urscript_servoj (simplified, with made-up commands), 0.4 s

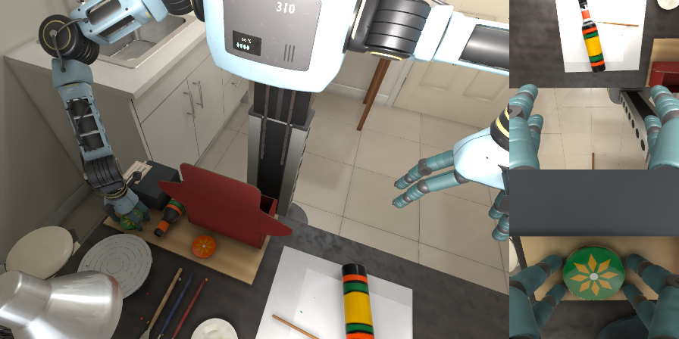R joints 59 52 -108 88 67 -48 -43, 397 -290 22, 0 0 -100, -1 100 0, 66, tips 19 -41 131, 19 41 131, -19 41 131, -19 -41 131. L joints 119 90 -99 121 101 -108 123, 357 378 445, 0 0 -100, 0 -100 0, 112, tips 19 66 131, 19 -66 131, -19 -66 131, -19 66 131. Torso joints 819. Base. Camera 678 189 785, -61 -21 -76, -38 93 4
right: servoj([1.0351, 0.9125, -1.8910, 1.5366, 1.1723, -0.8420, -0.7491])
right: rq_move(105)
right: set_thumb([0.019, -0.041, 0.131])
right: set_index([0.019, 0.041, 0.131])
right: set_middle([-0.019, 0.041, 0.131])
right: set_ring([-0.019, -0.041, 0.131])
left: servoj([2.0843, 1.5644, -1.7197, 2.1064, 1.7669, -1.8804, 2.1440])
left: rq_move(0)
left: set_thumb([0.019, 0.066, 0.131])
left: set_index([0.019, -0.066, 0.131])
left: set_middle([-0.019, -0.066, 0.131])
left: set_ring([-0.019, 0.066, 0.131])
set_torso([0.819])
set_base([0.000, 0.000, 0.0000])

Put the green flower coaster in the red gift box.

right: servoj([1.0349, 0.9127, -1.8915, 1.5373, 1.1716, -0.8431, -0.7485])
right: rq_move(160)
right: set_thumb([0.019, -0.033, 0.131])
right: set_index([0.019, 0.034, 0.131])
right: set_middle([-0.019, 0.034, 0.131])
right: set_ring([-0.019, -0.033, 0.131])
left: servoj([2.0843, 1.5627, -1.7195, 2.1054, 1.7675, -1.8808, 2.1446])
